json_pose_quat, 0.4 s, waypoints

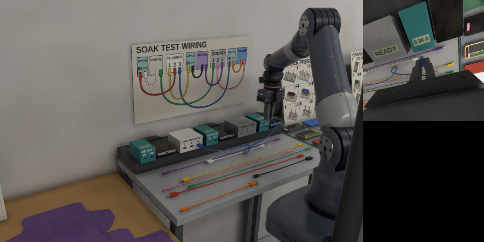R 532 -224 114, 1 0 -100, -1 -100 0, 11. Base. Camera -379 798 591, 78 -51 -35, -54 -84 1
{"arm": {"position": [0.532, -0.224, 0.114], "rotation": [0.001, -1.000, 0.003, -0.003], "gripper": 0.011}, "base": [0.000, 0.000, 0.000]}

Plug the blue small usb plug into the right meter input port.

{"arm": {"position": [0.589, -0.224, 0.113], "rotation": [0.003, -1.000, 0.000, -0.003], "gripper": 0.002}}
